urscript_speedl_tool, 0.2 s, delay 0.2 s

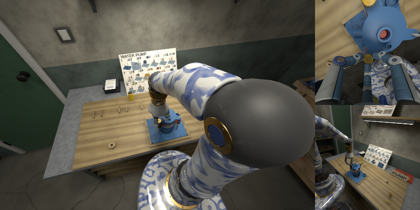R 4 534 344, 0 100 1, 70 1 -72, 23, tips 0 -18 147, 19 11 147, -16 9 147. Base. Camera 703, 0 77 64, 100 0 0

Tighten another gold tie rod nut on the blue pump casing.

speedl(in_tool([-0.003, 0.004, 0.001, 0.01, -0.01, -2.08]), a=5)
rq_move(197)
set_thumb([0.000, -0.013, 0.000])
set_index([0.008, 0.003, -0.005])
set_middle([-0.017, 0.010, 0.000])
set_base([0.000, 0.000, 0.00])
